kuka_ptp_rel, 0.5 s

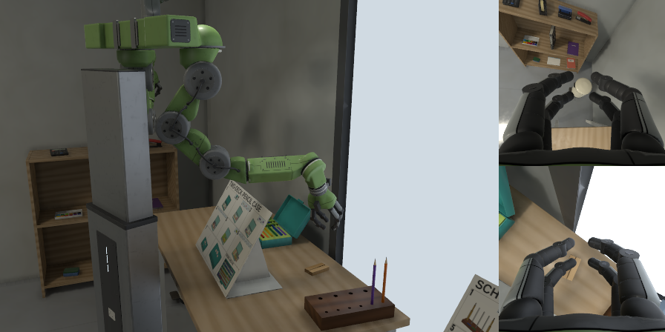R joints 39 -34 69 58 43 -85 55, 458 -412 924, 46 0 -89, 27 -95 14, 19, tips 18 -18 147, 18 17 146, -18 17 147, -18 -17 146. L joints 55 -1 72 84 129 136 -121, 379 621 1322, 42 61 -67, 90 -35 25, 25, tips 18 21 147, 18 -20 147, -18 -20 147, -18 20 147. Torso joints 837. Base. Camera -743 -1280 1489, 66 71 -24, 73 -68 0

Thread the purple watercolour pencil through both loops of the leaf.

R: PTP_REL {A1 17.72, A2 1.37, A3 -3.41, A4 1.40, A5 13.01, A6 7.81, A7 -11.64}
L: PTP_REL {A1 -0.05, A2 0.02, A3 -0.02, A4 -0.02, A5 -0.03, A6 -0.02, A7 0.03}
L: GRIP(25.1)
